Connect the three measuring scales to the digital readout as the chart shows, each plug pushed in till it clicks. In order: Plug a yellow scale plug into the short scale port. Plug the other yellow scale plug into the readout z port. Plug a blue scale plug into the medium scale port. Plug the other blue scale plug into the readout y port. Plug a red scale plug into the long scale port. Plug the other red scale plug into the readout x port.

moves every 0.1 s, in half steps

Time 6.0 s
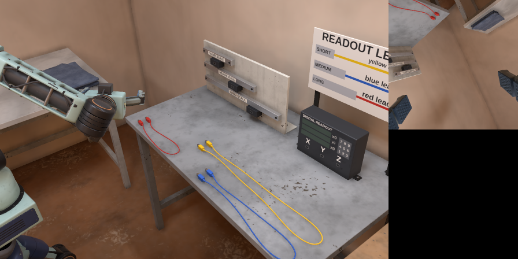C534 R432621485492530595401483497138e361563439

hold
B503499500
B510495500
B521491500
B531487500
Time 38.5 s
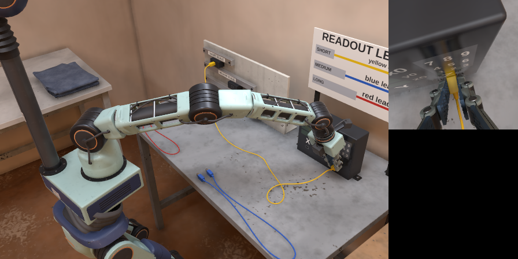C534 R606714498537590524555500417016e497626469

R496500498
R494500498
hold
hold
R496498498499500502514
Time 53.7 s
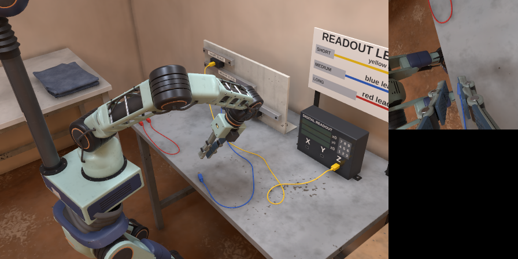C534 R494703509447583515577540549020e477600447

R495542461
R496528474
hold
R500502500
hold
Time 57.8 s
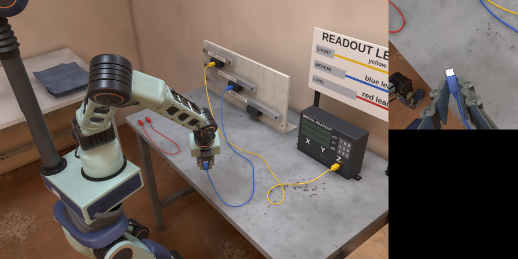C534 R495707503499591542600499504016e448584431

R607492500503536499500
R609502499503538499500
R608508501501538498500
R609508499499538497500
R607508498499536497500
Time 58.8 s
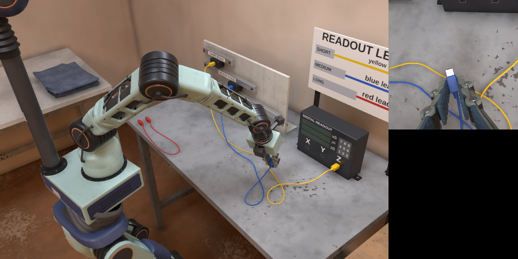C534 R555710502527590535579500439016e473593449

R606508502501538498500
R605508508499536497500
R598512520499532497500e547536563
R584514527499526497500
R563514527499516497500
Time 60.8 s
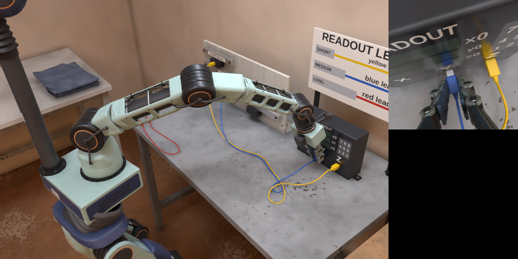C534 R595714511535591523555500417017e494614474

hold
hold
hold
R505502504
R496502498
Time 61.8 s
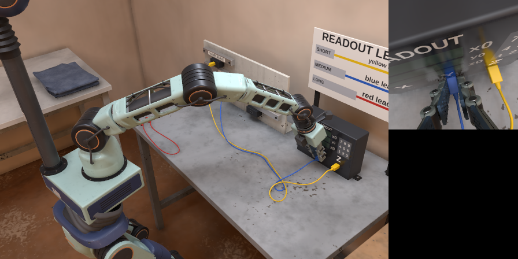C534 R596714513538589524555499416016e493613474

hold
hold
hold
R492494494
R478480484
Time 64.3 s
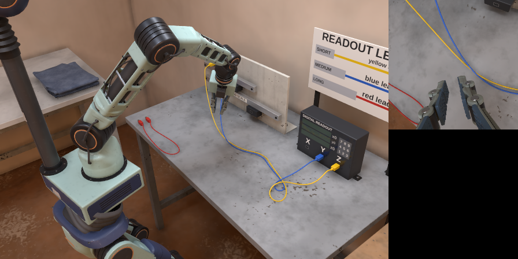C534 R506687563486592537597521485020e470581475

R408500563501474509500
R411500560501476507500
R409500559503474508500
R410500557502474510500
R409500559501476509500
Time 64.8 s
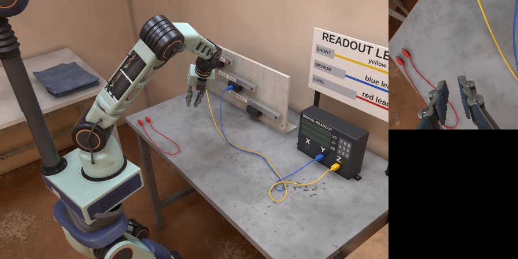C534 R481687580470590533595528509020e472582484

R409498561501476507500
R410502559501474507500
R412506558501474509500
R412514558502476510500e521536557
R412526558503476508500e522544561
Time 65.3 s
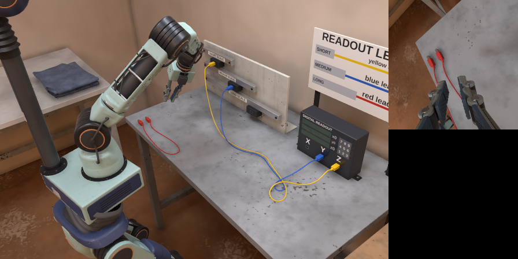C534 R457689596457587524588535532020e476588500

R416538555501474507500
R421548553501474507500
R428556547503476508500
R436562542503478508500
R449556533502484505500
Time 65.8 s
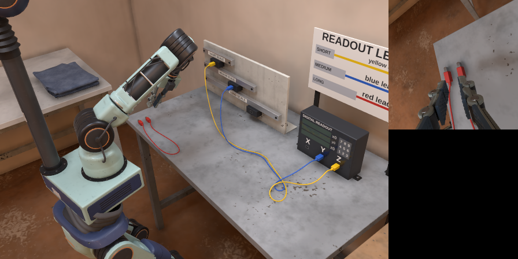C534 R436704610446583513575541551020e479604521

R466544523
R482526512
hold
hold
hold
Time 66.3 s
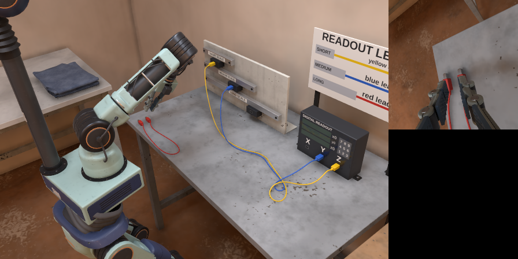C534 R433708612446583513575540553020e479609526

R500500500
R499504502
R498520504500502500500
R499536508500504500500
R498548510500504500500
R496548509500506500500
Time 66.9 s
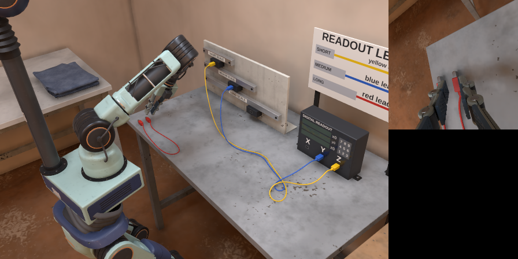C534 R433715614446583515576540551020e479613529

R498536506
R498518499
R497508497
R492504494
R488504493
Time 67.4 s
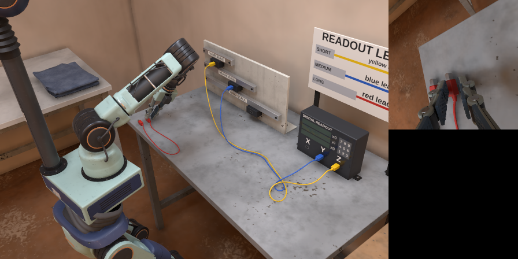C534 R431720614446583516577541549020e480615530

R490506493502500496500
R490508493508500486500
R490508493515500476500
R492508492520500469500
R493502491520500469500
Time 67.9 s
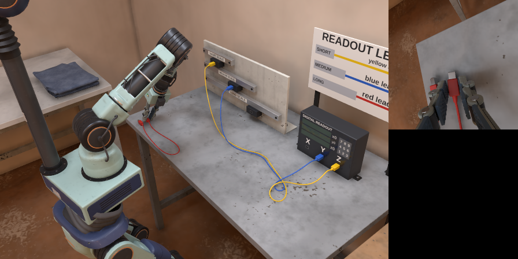C534 R429722612460588524582523553020e474604529

R497502488520500469500
R498502490519500471500
R499500493512500481500
hold
hold
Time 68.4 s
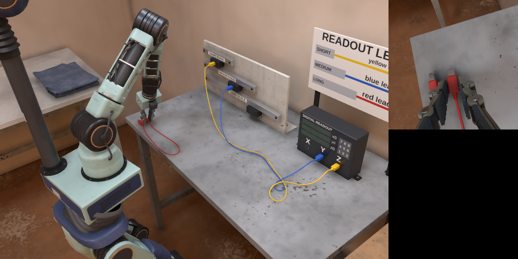C534 R428722610478590537584499554020e459590532

R502500501498500499490
R500500500498500499480
hold
hold
hold
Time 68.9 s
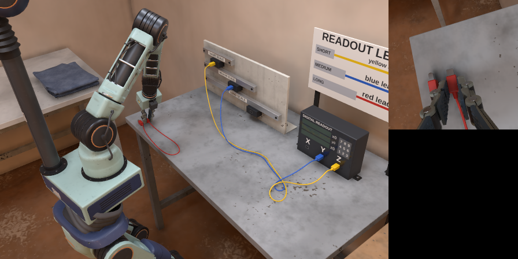C534 R428722610478591536584499554016e458590532

hold
R502480501500502500500
R504456500502506501500
R516438494502518501500
R531430489502530501500
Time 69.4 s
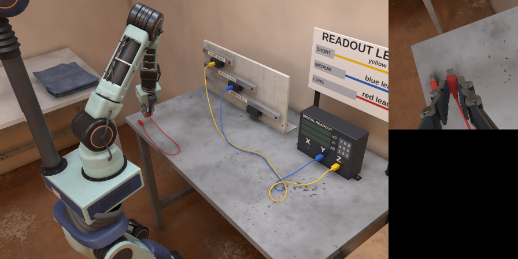C534 R431712609482590539589499545016e456584526

R552438485503534499500
R570454480503536499500
R585472475504538500500
R589486475504538500500
R589492475503536499500
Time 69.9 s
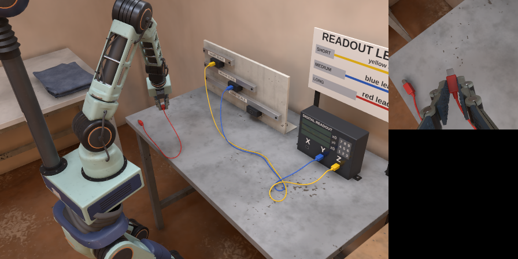C534 R451702603497589546599498512016e450574514

R592492474503536499500
R592490472503538497500
R590492473503538497500
R589494475503538499500
R592498474503538499500
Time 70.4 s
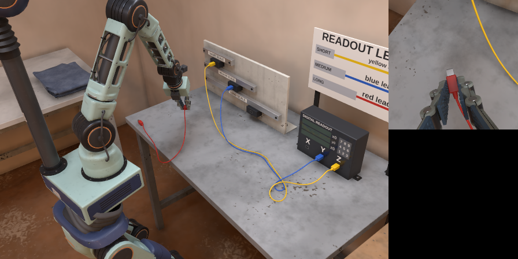C534 R477700595514587547597497476016e447571511

R592502474503538497500
R589506475503538497500
R589512475503538497500
R593516476503538497500
R588520477503536499500
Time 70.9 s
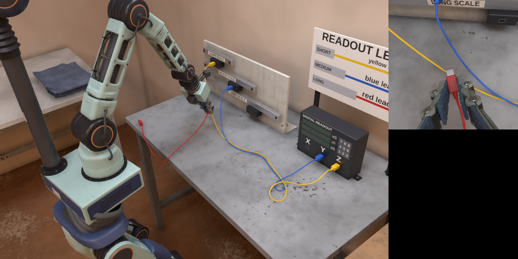C534 R502703588531585542582498443016e447573516

R587522479503538499500
R590524484503538497500
R586526491503536497500
R583526505503534497500
R575522517503528497500
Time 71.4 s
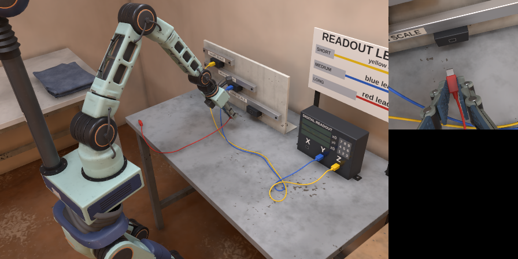C534 R526710586544584532559500419016e450582529

R558516522501516498500
R539512521
R519506512
R505502504
hold
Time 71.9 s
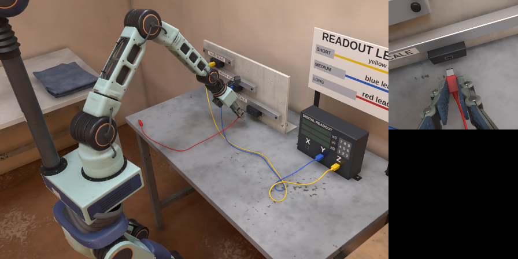C534 R533712589546583530555499417016e452588535

hold
hold
hold
R515500506
R529500513503500499500
R530502515
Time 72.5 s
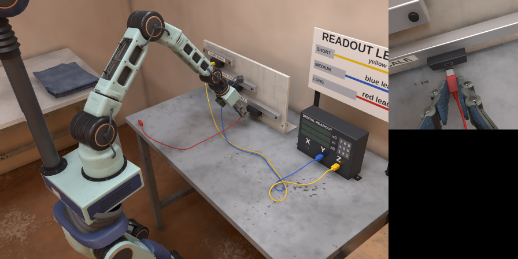C534 R537712591547583530555500416016e454590535

R526500515
R521500513
R521500513
R524500515
R527500518
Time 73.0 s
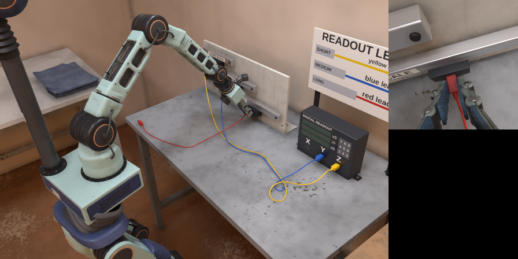C534 R541712593545584530555500417016e458593535

hold
R521502513
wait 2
R507502505
R496502498
R494500498
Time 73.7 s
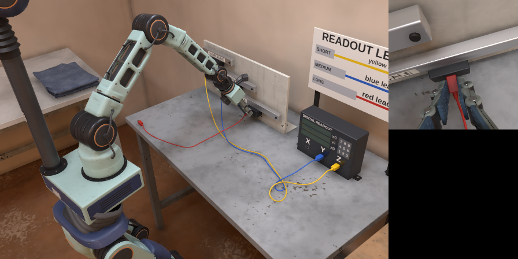C534 R541712593547583531555500417016e457592535

hold
hold
R497500497500500500514
hold
hold
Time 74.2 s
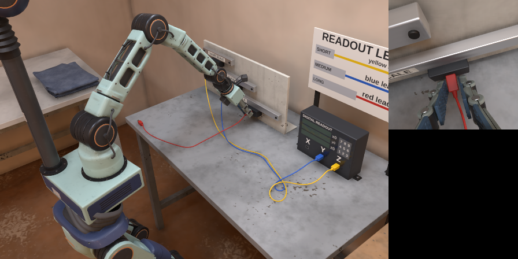C534 R541712593547583531555500417028e457592535

hold
R491494496
R478484486
R463468480499498502500
R448450478499494502500
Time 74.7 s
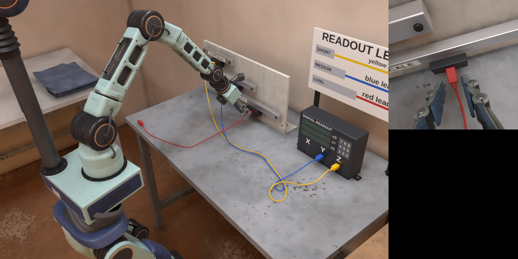C534 R536709590546583531556500417030e454587533

R441438486498486504490
R444436498499474508500
R445436507497466512500
R439440511497464512500
R428450515497464512500
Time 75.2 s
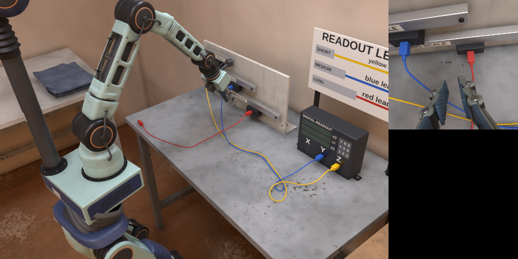C534 R519692590532586539574503433020e451574514

R424466515499466513500
R417480517499464513500
R412490517499464513500
R413498515499464513500
R410500516499464513500
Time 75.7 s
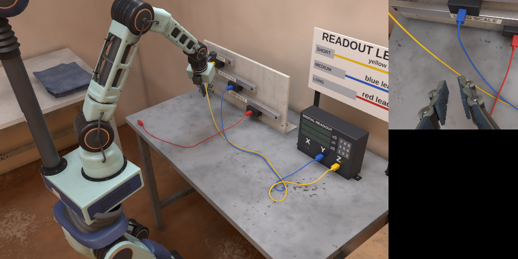C534 R497686594509589544591511460020e452572504

R413500515499464513500
R413500515497464512500
R413500515497464512500
R413500515499466513500
R416502514499466513500
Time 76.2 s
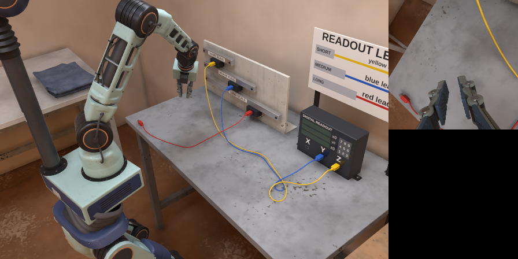C534 R473686598485590542598520491020e455573503

R414504513497466512500
R414510513498466510500
R416516514500466511500
R418522513499464513500
R423530513499466513500
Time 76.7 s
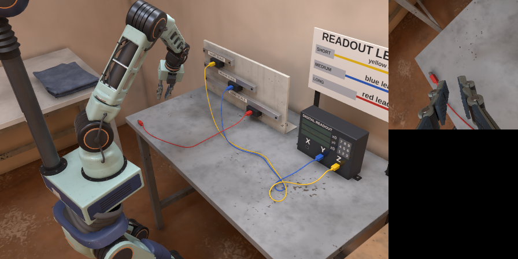C534 R449690602464588532593530523020e461579509

R423538513497466512500
R425544512498466510500
R433550510500466511500
R440552509500470511500
R454546506499480506500
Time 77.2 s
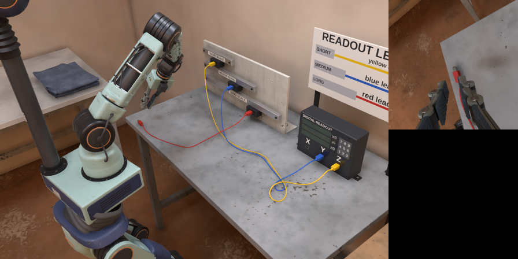C534 R430702606447583516577540550020e469593523

R465538505
R480524502500498500500
R493510501
hold
R500500500
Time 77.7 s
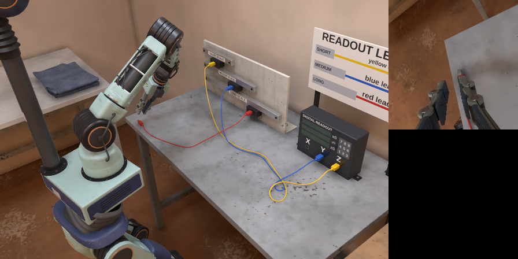C534 R425708606446583513575540553020e469597528

hold
hold
R498518504500502500500
R497540507500504500500
R496552509
R497548507500502500500
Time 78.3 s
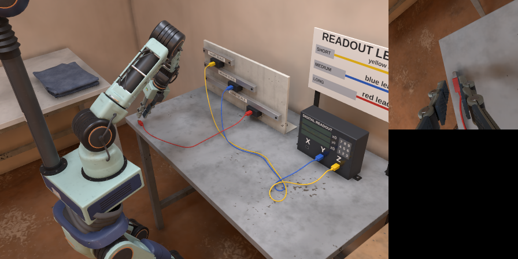C534 R424715608446583514575541552020e470602531

R498534504
R499520502501502498500
R497508497
R492504494
R490504493
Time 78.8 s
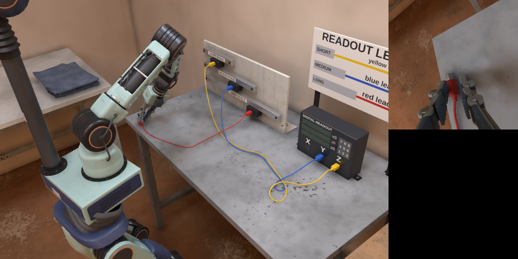C534 R423720608446583515576540551021e471604533

R490504493501500498500
R490506493509500489500
R491506492517500477500
R492506492520500469500
R493504491520500467500
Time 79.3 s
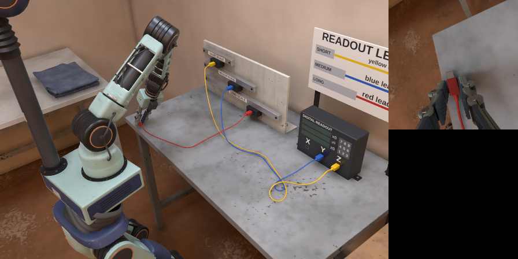C534 R420722606459588524581523554020e464596532

R496504490520500469500
R498502490519500471500
R499500493512500481500
hold
hold
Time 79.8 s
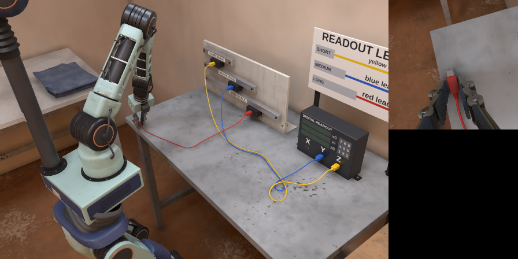C534 R419722604477590536583499555020e450585533

R500500500500500500480
R500500500500500500500
hold
hold
hold
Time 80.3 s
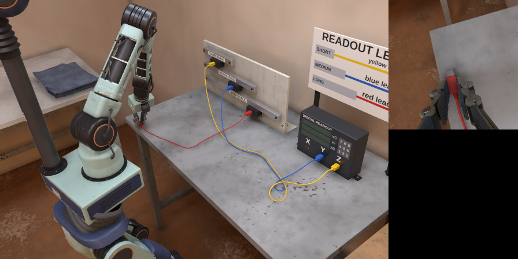C534 R420722604477591536583499555016e450585533

hold
R501478498500502500500
R503456497500504500500
R516434487500512500500
R534426476500520500500
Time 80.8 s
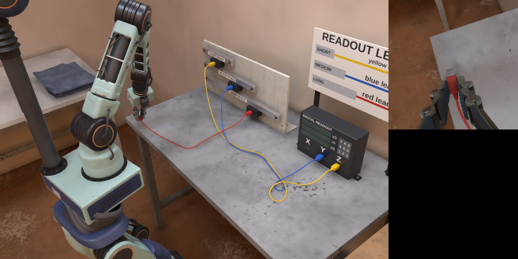C534 R422711602480590537587499550016e448579526

R557438459502524501500
R577462448502524501500
R584482445502524501500
R588492442500526500500
R587496439500526500500
